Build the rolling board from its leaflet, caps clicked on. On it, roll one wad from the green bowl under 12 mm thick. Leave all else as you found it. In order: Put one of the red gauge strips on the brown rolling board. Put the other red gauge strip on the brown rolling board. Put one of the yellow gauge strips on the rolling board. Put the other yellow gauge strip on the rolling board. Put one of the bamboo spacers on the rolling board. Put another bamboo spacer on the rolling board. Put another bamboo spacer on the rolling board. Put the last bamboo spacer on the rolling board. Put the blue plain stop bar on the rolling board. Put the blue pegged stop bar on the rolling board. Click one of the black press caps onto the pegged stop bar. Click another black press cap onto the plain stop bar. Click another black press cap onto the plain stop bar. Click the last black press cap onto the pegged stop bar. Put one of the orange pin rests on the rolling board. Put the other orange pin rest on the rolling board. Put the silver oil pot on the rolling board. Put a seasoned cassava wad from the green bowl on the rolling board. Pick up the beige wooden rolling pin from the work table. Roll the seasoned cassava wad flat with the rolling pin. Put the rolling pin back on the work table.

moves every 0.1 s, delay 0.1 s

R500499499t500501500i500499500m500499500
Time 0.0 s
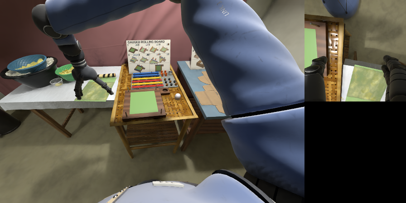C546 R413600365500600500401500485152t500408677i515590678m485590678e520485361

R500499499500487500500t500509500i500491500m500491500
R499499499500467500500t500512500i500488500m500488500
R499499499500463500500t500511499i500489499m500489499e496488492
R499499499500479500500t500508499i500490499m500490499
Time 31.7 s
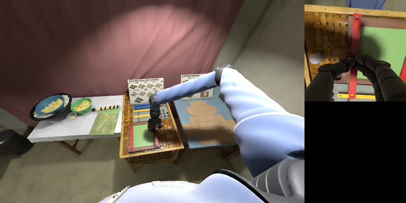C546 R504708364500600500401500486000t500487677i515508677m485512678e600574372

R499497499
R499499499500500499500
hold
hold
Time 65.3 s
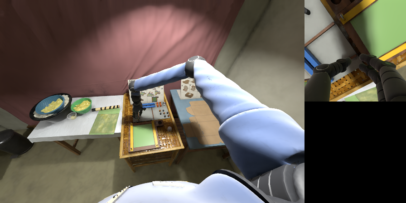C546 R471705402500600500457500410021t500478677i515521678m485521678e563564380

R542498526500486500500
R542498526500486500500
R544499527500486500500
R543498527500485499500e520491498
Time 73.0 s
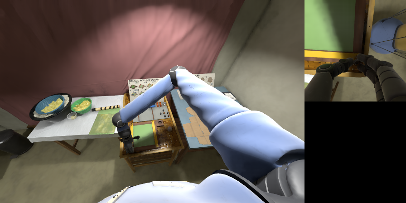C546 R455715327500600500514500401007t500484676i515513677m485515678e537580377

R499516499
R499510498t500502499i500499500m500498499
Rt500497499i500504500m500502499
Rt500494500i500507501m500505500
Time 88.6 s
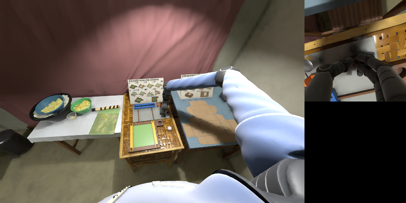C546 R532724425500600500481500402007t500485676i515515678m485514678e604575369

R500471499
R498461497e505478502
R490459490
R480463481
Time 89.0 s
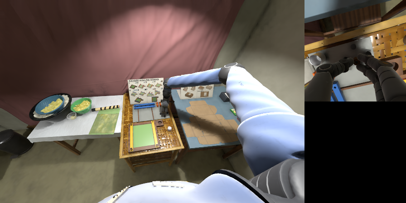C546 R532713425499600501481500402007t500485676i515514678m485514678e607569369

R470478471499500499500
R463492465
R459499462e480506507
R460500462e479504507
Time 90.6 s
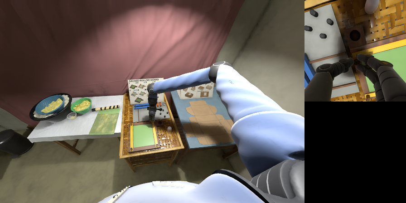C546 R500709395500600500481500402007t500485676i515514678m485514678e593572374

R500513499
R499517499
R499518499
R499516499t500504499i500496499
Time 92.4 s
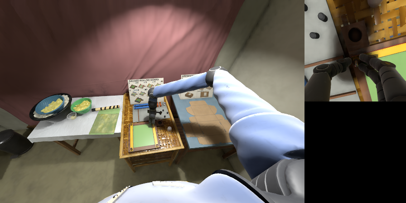C546 R500717395500600500481500402020t500478677i515520678m485521678e592575374

R494461509501498500500t500496500i500504500m500503500
R488472523503495500500t500490500i500510500m500510500
R481489537505492500500e477492507
R477498543505491500500e470495508
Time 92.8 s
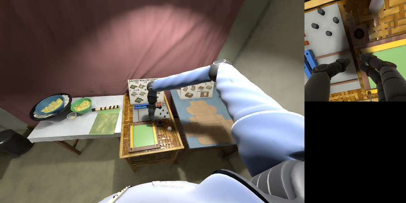C546 R497705403499600503487503401032t500472677i515526678m485526678e588568376

R477498544506491500500
R478498543507492500500
R479498543507492500500
R479498543507491500500
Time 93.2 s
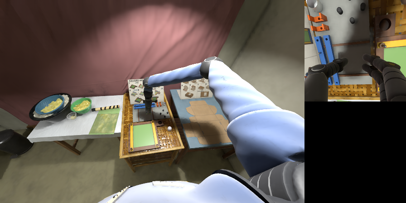C546 R488704422499599511499511401039t500468677i515530678m485530678e577566378

R479500542507491500500
R481508536506493500500e471506502
R485517529505494500500
R491521517504496500500
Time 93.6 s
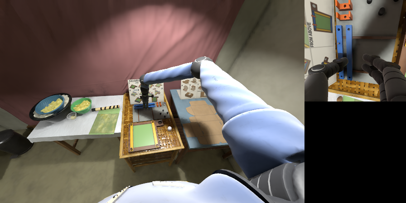C546 R479707440497598518511518402040t500468677i515530678m485530678e564568379

R496520506
R499511501
R500503498
hold
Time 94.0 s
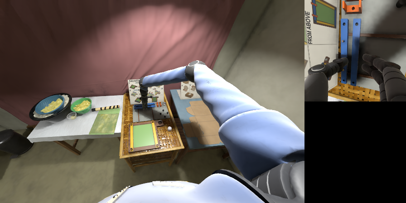C546 R478714443497598520513520403040t500468677i515530678m485530678e562572379

hold
R499505499
R498512499
R498516498
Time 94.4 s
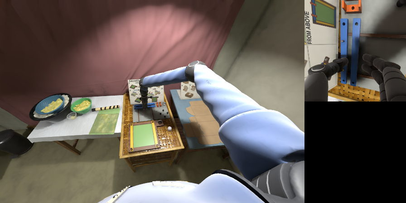C546 R478716443497598520513521403040t500468677i515530678m485530678e561574379

R499515499
R499511499
R499507498
R500502495
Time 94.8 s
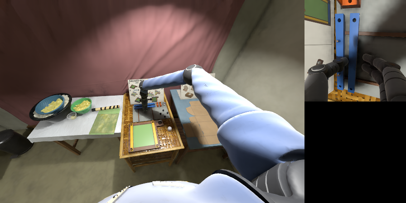C546 R477722443497598520514521403040t500468677i515530678m485530678e559578378

R501500491
R501498490
R501499489
R501499489
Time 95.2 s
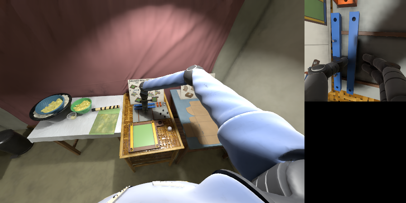C546 R478723440497598521513521403040t500468677i515530678m485530678e562578378

R500499491
R499498499498500499500
R499497506495500499500
R498497510494500499500
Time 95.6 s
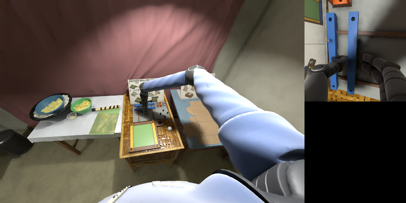C546 R478723438497598519514519403040t500468677i515530678m485530678e561578378

R498497509494500499500
R498499505493500498500
R499502502493500498500
R499504500492500499500
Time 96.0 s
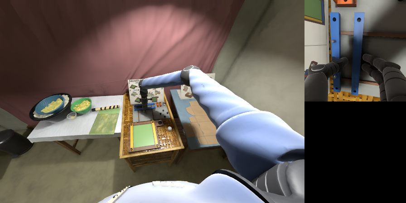C546 R478723441499600509514509401040t500468677i515530678m485530678e553580378

R500503499493500499500
R499501499496500499500
hold
hold
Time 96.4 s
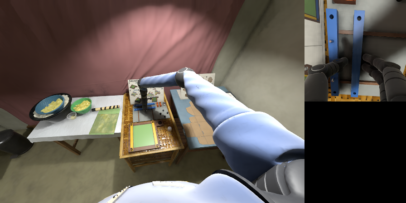C546 R478724441500600500514500401040t500468677i515530678m485530678e548582377

Rt500505500i500495500m500495500
Ri500494500m500494500
Rt500505500i500494500m500494500
Rt500505500i500494500m500494500
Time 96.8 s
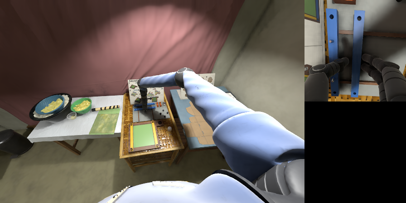C546 R478724441500600500514500401031t500472677i515526678m485526678e548582377

Rt500505500i500494500m500494500
Rt500505500i500494500m500494500
Rt500505500i500494500m500494500
Rt500503499i500497499m500497499
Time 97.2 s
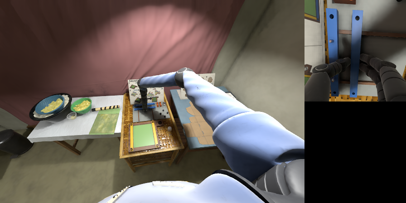C546 R478724441500600500514500401021t500477677i515520679m485521679e548582377

Rt500509496i500493497m500493497
Rt500514494i500490495m500489495
R499497498t500515494i500489496
R499492498i500488496m500488496
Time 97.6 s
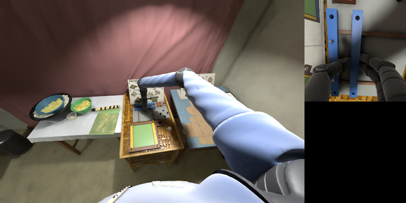C546 R478724441500600500514500401019t500478676i515519678m485520678e548581377

R500484499t500515495
R500473499
R499464496e505476505
R500462484e515475505
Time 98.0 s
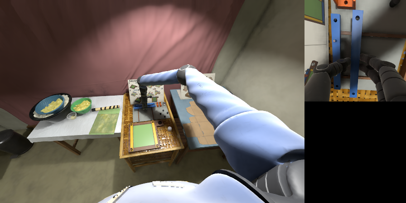C546 R478714441500600501514501401019t500479676i515519678m485520678e552574379

R500468469499500500500e523482503
R502481457e526491501
R502493451e522497500
R501500448e521501498
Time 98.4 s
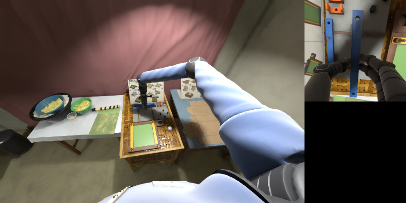C546 R478705425500600501514501401019t500479676i515519678m485520678e564567380

R501500447
R501499447
R502500446
R502499446
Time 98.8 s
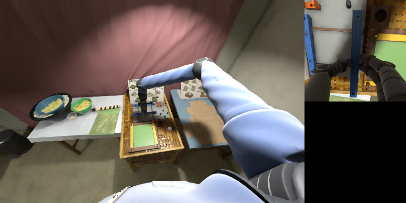C546 R479706402500600501514501401019t500479676i515519678m485520678e572568379

R502499447e508502499
R501499448e506502499
R501499448
R501499447
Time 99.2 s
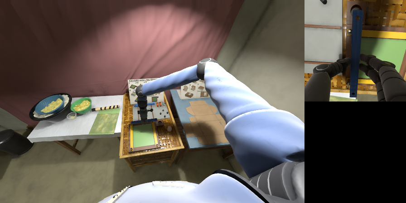C546 R480705380500600501514501401019t500479676i515519678m485520678e576569378

R501500447
R502500447
R502499447e496507499
R501499447e493506500
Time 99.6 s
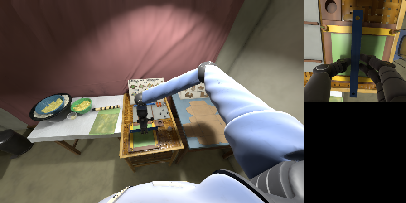C546 R481706357500600501514501401019t500479676i515519678m485520678e576573378

R500499447
R501500447
R502500451
R501506463
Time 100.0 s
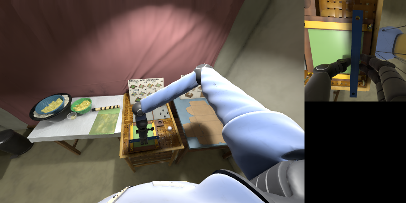C546 R481706338499600500514501401019t500479676i515520678m485520678e573576378

R500511479
R500508491
R499502497
hold
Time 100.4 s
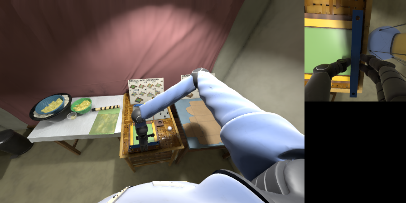C546 R482709330500600500514500401019t500479676i515520678m485520678e570582377

hold
R499502499
R499507499501500499500e497502500
R499509499
R499509499
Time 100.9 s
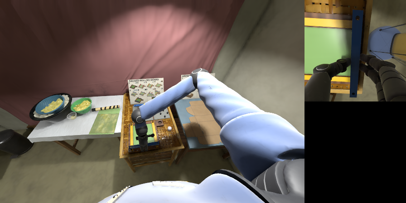C546 R481711330500600501514500401019t500479676i515520678m485520678e568583377

R500513499
R500515499t500511496i500491497m500491497
R500510499t500504499i500497499m500497499
Rt500499500i500501500m500501500
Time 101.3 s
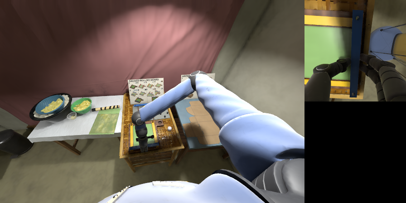C546 R482717330501600500514500401019t500478677i515520678m485520678e568587376

Rt500498500i500502500m500502500
Rt500497500i500503500m500503500
Rt500496500i500504500m500504500
Rt500491500i500509500m500509500
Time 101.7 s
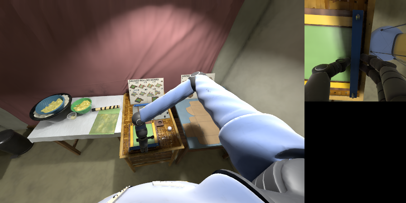C546 R482718330501600501514500401026t500475677i515523678m485523678e568587376

Rt500493500
Rm500505500
hold
hold
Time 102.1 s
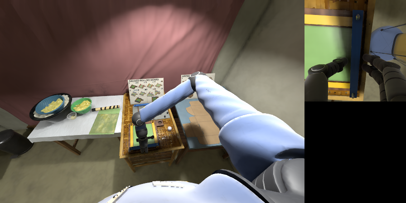C546 R482717330500600501514500401040t500468677i515531678m485530679e568587376

hold
R499487499
R499475501
R499469512
R498471524501500500500e510472505
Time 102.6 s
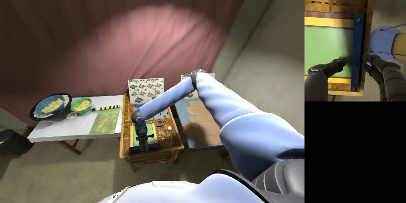C546 R482709332500600501514501401040t500468677i515531678m485530679e569581377

R497480538502500500500e511477503
R497492548502500500500e514485501
R497499554502500500500e513490500
R497499555503500500500e510491500
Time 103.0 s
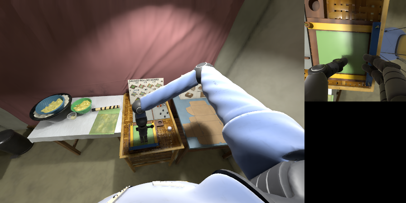C546 R481705352500600503514503401040t500468677i515531678m485531679e574573378

R496498554503500501500e509491500
R496498553503500501500e507493500
R497498554504500501500e505494500
R497498554504500501500e502496500
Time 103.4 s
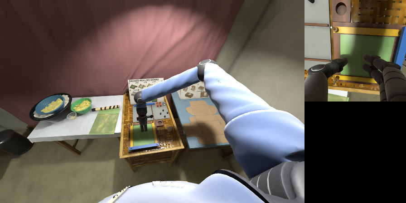C546 R480705376499600507514507401041t500468677i515531678m485531679e576569378

R497498554504500501500e500497500
R497499553e497496501
R497498554503500501500
R497498553504500501500
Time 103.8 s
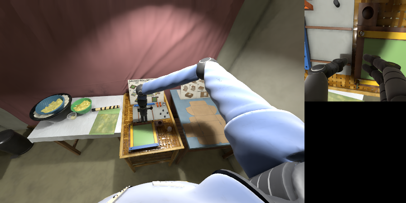C546 R479705400499599510514510402041t500468677i515531678m485531679e574567379

R496498553504500500500
R496499553504500500500
R496498553504500501500e484500502
R497498553504500501500
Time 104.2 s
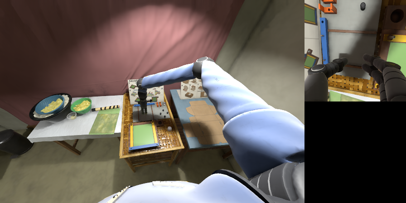C546 R478705424498599514514515402041t500468677i515531678m485531679e569567379

R497498553504500501500
R497500552504501501500
R497506547
R497514539503500500500
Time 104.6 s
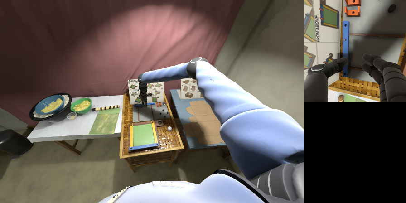C546 R477706447497598518513518403041t500468677i515531678m485531679e561569380

R497520524
R498521509
R499514499502500500500
R500504498
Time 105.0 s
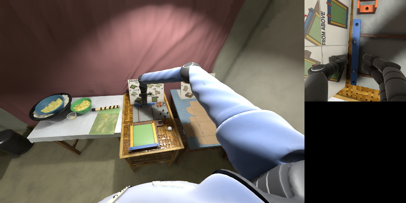C546 R477714453497598520514520403041t500468677i515531678m485531679e555575379

hold
hold
hold
hold
R499505498
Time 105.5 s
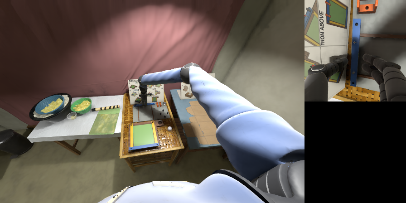C546 R477714454497598520513521403041t500468677i515531678m485531679e555575379

R498511498
R498515498
R498515499
R499511499e490509498
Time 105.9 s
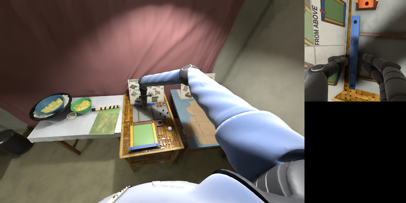C546 R476720453497598520513520403041t500468677i515531678m485531679e553580378

R499507498
R500502495
R501500491
R501498489
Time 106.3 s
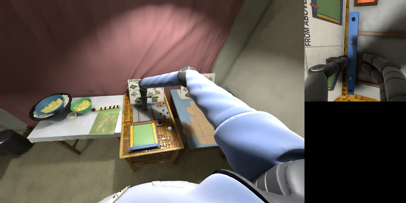C546 R476723452497598520513521403041t500468677i515531678m485531679e553580378

R500499488
R501499490
R501498491
R500498499498500500500
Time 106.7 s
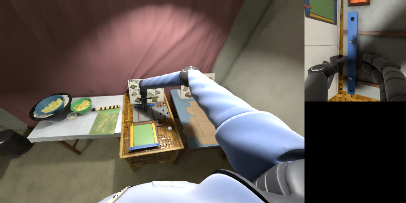C546 R477723448497598521513521403041t500468677i515531678m485531679e556580378

R498497506495500500500
R497497509494500499500
R498497509494500499500
R498500505493500499500
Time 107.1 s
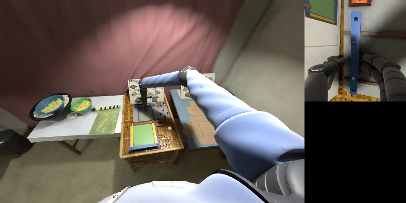C546 R476722451498599514514514402041t500468677i515531678m485531679e549581378

R500502502493500498500
R499503499492499498500
R499502499493500499500
R499501499496500499500
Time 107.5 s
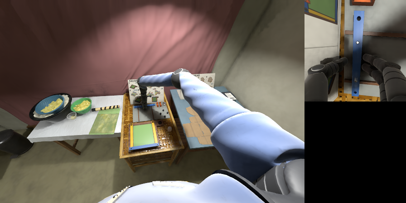C546 R476724452499600502514502401041t500468677i515531678m485531679e538584376

hold
hold
Rt500505500i500495500m500495500
Rt500506500i500494500m500494500
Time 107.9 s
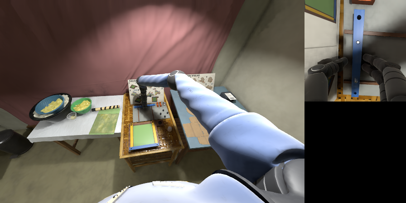C546 R476724452500600500514500401040t500468677i515531678m485530679e537585376

Ri500494500m500494500
Rt500506500i500494500m500494500
Rt500506500i500494500m500494500
Rt500506500i500494500m500494500
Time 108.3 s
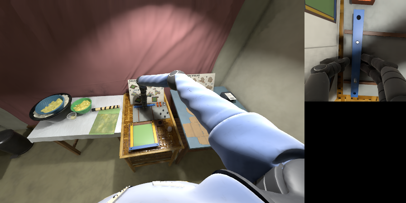C546 R476724452500600500514500401026t500475677i515523678m485523679e536585375

Rt500506500i500494500m500494500
Rt500504499i500497499m500496499
Rt500509496i500493497m500493497
Rt500514494i500489495m500489495
R500497499t500515493i500488495m500488495
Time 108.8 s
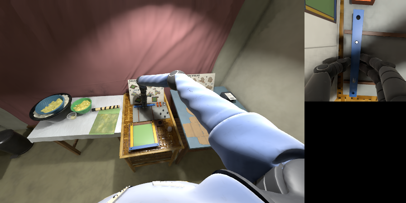C546 R476724452500600500514500401020t500478677i515520678m485520679e536585376

R500492498t500515494i500488496m500487496
R499485498
R499475498
R500465497
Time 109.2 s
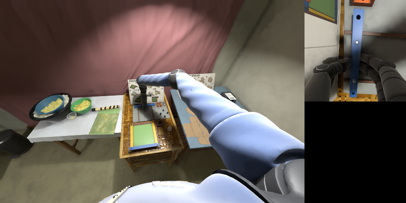C546 R476721452500600500514500401019t500479676i515520678m485520679e540581377

R499462487
R499466475
R498479462
R498491453e525494502
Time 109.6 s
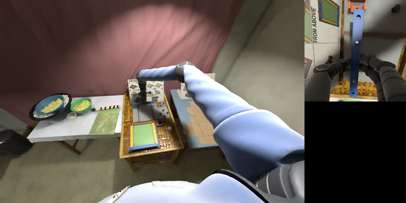C546 R476706445500600501514501401019t500479676i515520678m485520679e552570379

R497499448e520498501
R497499449
R497500449
R497500449
